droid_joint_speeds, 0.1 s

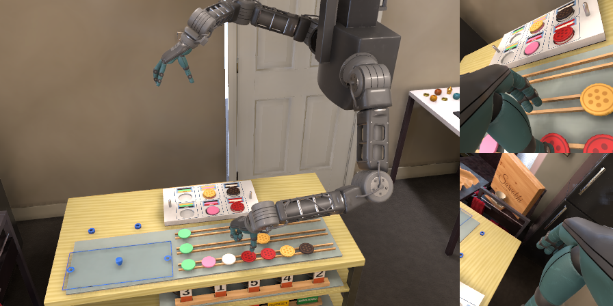R joints 107 18 -92 80 -108 79 -116, 636 -9 488, 0 0 -100, 100 0 0, 96, tips 15 -12 123, 21 106 124, 4 106 125, -13 107 122. L joints 0 34 4 87 68 -75 -70, 457 380 56, 0 0 -100, -50 87 0, 55, tips 15 -12 125, 24 -82 126, 6 -82 126, -10 -40 66. Torso joints 566. Base. Camera 674 1425 1095, -13 -83 -54, -99 16 -1

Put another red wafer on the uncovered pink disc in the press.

[0.00, 0.00, 0.00, 0.00, 0.00, 0.00, 0.00, 0.00, 0.000, 0.000, 0.000, 0.000, 0.000, 0.000, 0.000, 0.000, 0.000, 0.000, 0.000, 0.000, -0.04, 0.05, 0.08, -0.13, 0.10, 0.00, -0.18, 0.43, 0.000, 0.000, 0.000, 0.000, 0.000, 0.000, 0.000, 0.000, 0.000, 0.000, 0.000, 0.000, 0.000, 0.000, 0.000, 0.00]
